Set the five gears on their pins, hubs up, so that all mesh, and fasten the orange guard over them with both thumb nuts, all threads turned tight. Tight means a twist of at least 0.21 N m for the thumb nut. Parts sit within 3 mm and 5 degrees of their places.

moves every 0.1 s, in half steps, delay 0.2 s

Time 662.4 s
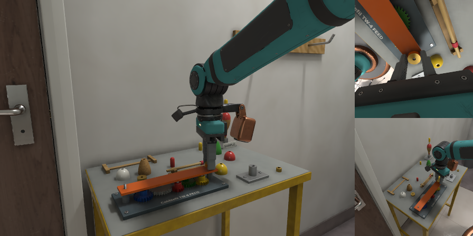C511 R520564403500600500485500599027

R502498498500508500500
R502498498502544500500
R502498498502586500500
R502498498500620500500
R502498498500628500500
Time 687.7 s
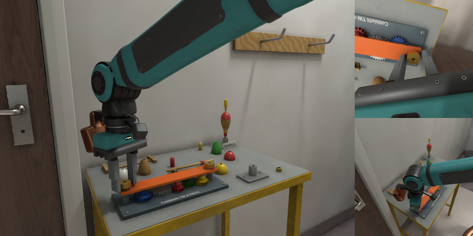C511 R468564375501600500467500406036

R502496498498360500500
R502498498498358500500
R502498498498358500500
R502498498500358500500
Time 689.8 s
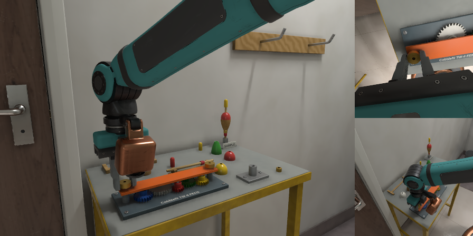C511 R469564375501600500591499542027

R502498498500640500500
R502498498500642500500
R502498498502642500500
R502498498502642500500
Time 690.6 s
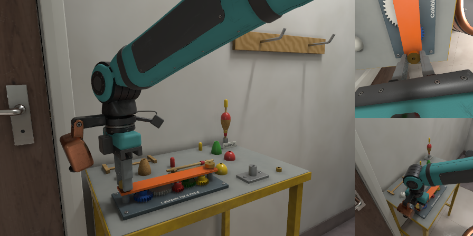C511 R468564375501600500539500408027

R502498498502642500500
R502498498502640500500
R502498498502640500500
R502498498502640500500
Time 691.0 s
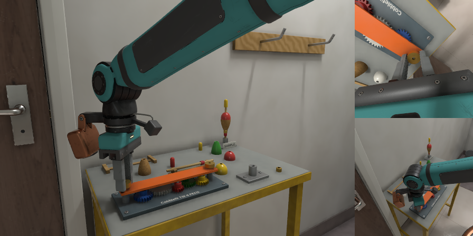C511 R468564375500600500450500413027

R501498496502642500500
R501498496502642500500
R501498496502642500500
R501498496500640500500
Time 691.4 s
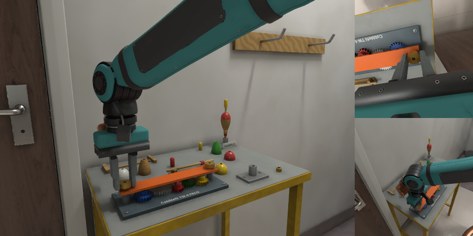C511 R468564375500600500402500478027

R501498496500640500500
R501498496500640500500
R501498496500642500500
R501498496500642500500
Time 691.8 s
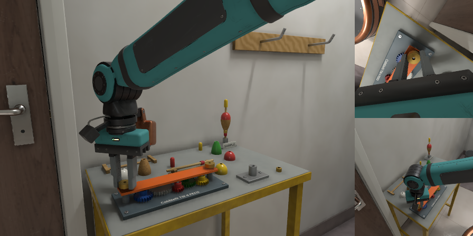C511 R469564375500600501417500556027

R499498496500642500500
R499498496500640500500
R499498496500640502500
R499498496502634502500
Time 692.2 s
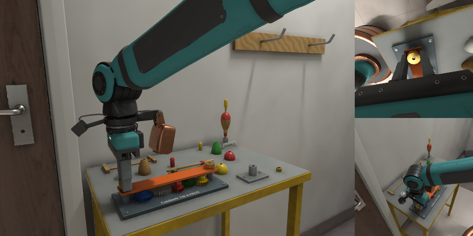C511 R469564375501600500475500597027

R500498498502596502500
R500498498500552500500
R500496498500518500500
hold
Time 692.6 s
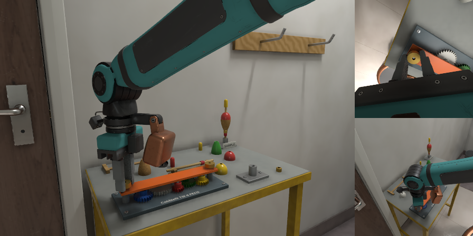C511 R469564375501600500543499590027

hold
hold
R500496498500498500510
R500496498500498500509
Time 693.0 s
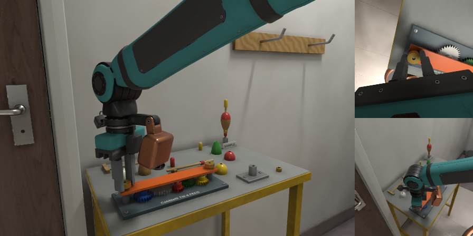C511 R469564375501600500547499588027

hold
R502498498
R502498498500476500500
R502498498500432500500
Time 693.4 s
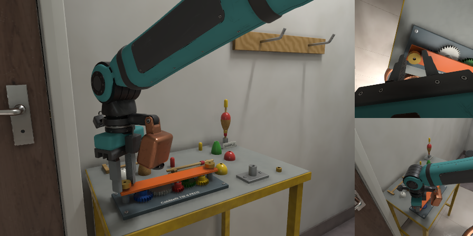C511 R468564375501600500546499589036

R502498498500392500500
R502498498500368500500
R502496498500362500500
R502496500500360500500
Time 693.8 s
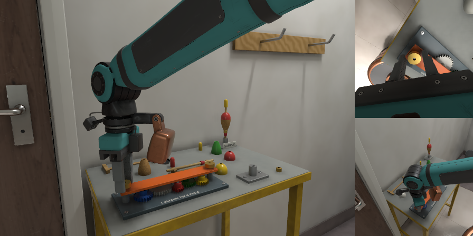C511 R468564375501600500498500600036

R502496500500360500500
R502498498500358500500
R502498498500358500500
R502498498500358500500
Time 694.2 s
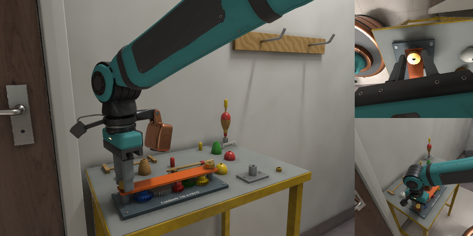C511 R468564375501600500419500558036

R502496498500360500500
R502496498500360500500
R502496498500360500500
R502498500498358500500
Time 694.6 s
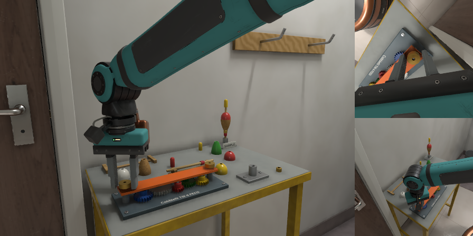C511 R468564375501600500400501490036

R502498500498358500500
R502498500498358500500
R502496498500360502500
R502496498500360502500
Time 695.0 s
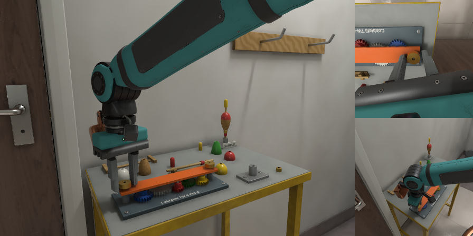C511 R468564375501600500440501420036

R502496498500360500500
R502498498500360500500
R502498498500358500500
R502498498500358500500
